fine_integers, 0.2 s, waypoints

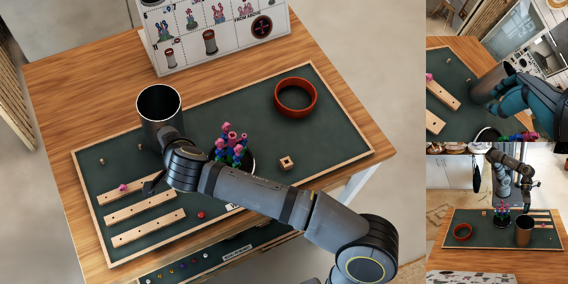R 524 124 151, 14 -8 -99, 99 -5 15, 16, tips 13 26 104, 20 54 105, 6 55 105. Base. Camera 103 209 968, 43 -19 -88, -41 -91 -1
52433,12442,15123,21666,20554,788,1649,1289,2554,10386,1974,5430,10537,556,5496,10477,0,0,0

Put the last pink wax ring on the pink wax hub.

53149,18021,11779,21851,20699,1777,1872,1282,2382,10413,1989,5493,10556,554,5480,10530,-2,4,0
